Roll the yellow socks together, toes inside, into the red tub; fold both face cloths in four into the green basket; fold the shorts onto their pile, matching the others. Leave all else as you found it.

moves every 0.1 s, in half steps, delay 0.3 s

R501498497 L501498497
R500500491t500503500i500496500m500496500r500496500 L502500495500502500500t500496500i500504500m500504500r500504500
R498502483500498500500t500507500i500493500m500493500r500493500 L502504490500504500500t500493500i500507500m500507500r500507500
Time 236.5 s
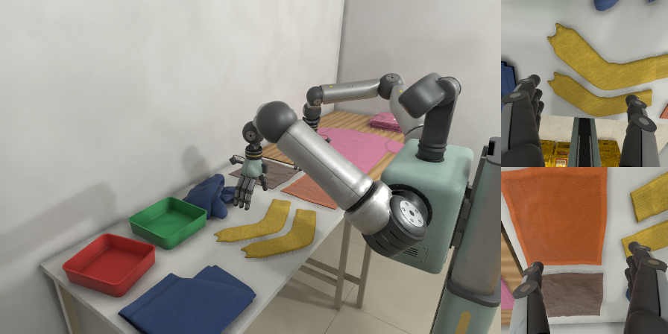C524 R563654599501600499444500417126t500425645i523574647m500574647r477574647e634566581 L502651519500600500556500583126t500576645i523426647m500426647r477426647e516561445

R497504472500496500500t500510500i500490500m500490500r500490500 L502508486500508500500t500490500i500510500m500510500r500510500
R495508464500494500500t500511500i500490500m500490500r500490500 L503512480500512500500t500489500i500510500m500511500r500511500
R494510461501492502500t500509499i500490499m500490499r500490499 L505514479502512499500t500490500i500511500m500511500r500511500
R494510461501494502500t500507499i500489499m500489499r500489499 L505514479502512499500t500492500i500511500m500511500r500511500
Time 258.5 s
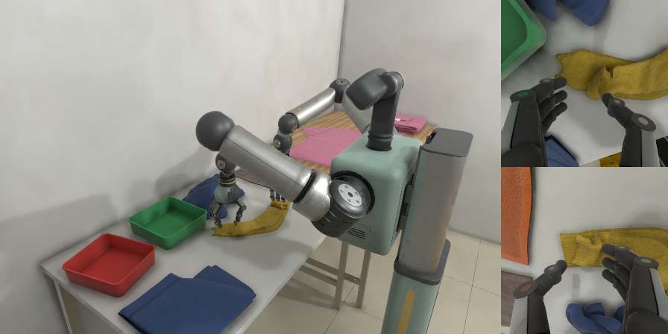C524 R531676568500600500470500405054t500463645i523535646m500535647r477535646e591574601 L479676520500600500596500529054t500537645i523465646m500465647r477465647e478568453

R510498493 L508498494 B504500500
R506498495 L506498495 B503500500
hold
hold
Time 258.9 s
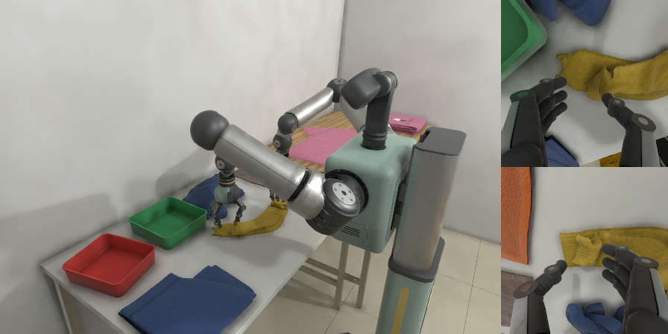C524 R531676568500600500470500405054t500463645i523535646m500535647r477535646e590575603 L478677520500600500596500529054t500537645i523465646m500465647r477465647e475568453

hold
hold
R499500494t500503500i500497500m500497500r500498500 L498500501t500497500i500503500m500503500r500503500
R495502491498502501500i500499500m500499500r500499500 L493502504501500502500t500494500i500506500m500506500r500506500
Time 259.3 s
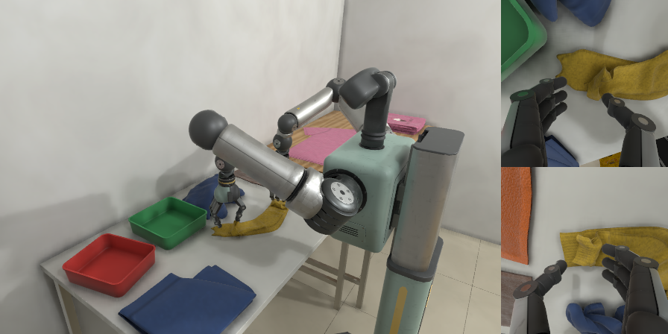C524 R531676568500600500470500405054t500463645i523535646m500535647r477535646e589575603 L478676520500600500596500529054t500537645i523465646m500465647r477465647e475568453

R494504488498504501500t500509499i500496500m500495500r500496500 L489506505499502503500t500490500i500509500m500510500r500510500
R493506486498504501500t500502500i500499500m500498500r500498500 L488508506499502503500t500488500i500511500m500511500r500511500
R493510486498504501500t500505499i500497500m500497500r500497500 L489510505499502503500t500491500i500508500m500508500r500508500
R494512488498506501500t500498500i500499500m500500499r500499500 L491514505500502504500t500493498i500504499m500503499r500504499
R495514489i500500501m500501500 L493516504t500499500i500501500m500501500r500501500
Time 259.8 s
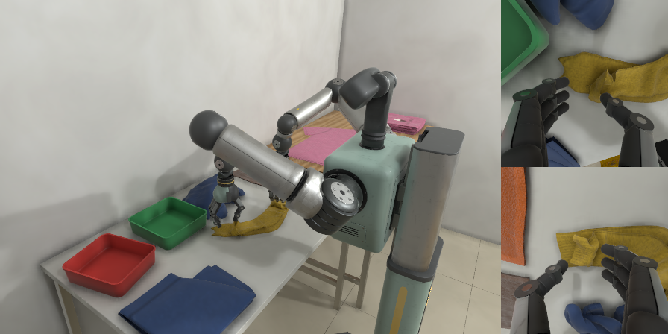C524 R530677567500600499469499405050t500466645i523533646m500534647r477534646e588575603 L477677521499600499596501528045t500532645i523470647m500470647r477470647e475569454

R496516488498502501500i500501500m500501500 L495516503t500497500i500503500m500504500r500504500
R497516490 L495516503t500496499i500502500m500502500r500502500
R497516495 L496516502t500486495i500507498m500507498r500507498
R500518496 L498518501t500499500i500502500m500502500r500502500
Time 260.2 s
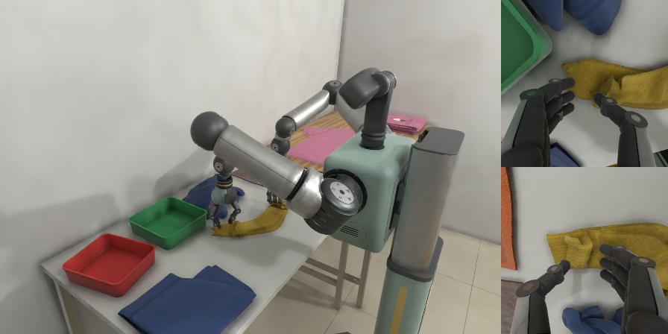C524 R529680564499600498466498406046t500468645i523532647m500532646r477532646e585577603 L474680522497600499596503527029t500523644i523477646m500477646r477477646e475570457

R501518497 L500518500t500498500m500502500r500502500
R501516497 L500516500t500493498i500504499m500505499r500505499
R501514497 L499514498t500503501i500499500m500499500r500499500
R502510499 L501512497t500504502i500500501m500499501r500499501
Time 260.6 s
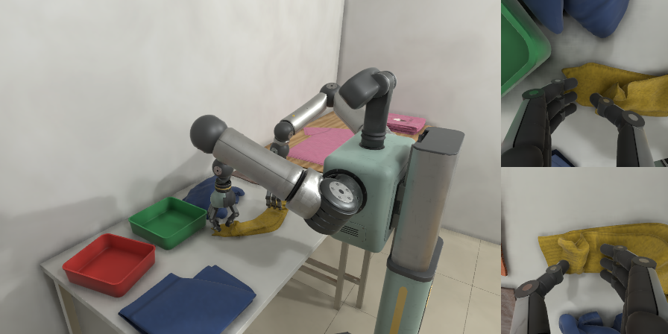C524 R528684563499600497465497406048t500467645i523532647m500532646r477532646e583580603 L473685523497600499596503527017t500516642i523481645m500482645r477482646e474573459

R502506499 L501508497r500497501
R502504499 L502502499
L502500499
Lt500503501
